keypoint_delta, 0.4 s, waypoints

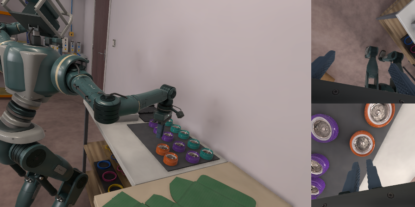R 82 412 846, -1 100 0, -42 0 -91, 15. L -670 198 1382, 0 100 0, 90 0 -43, 110. Base. Camera 499, 4 30 95, 99 -15 0

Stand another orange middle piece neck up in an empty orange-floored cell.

R513511487501499499502499499 L500501500500499500500499500 B500500500
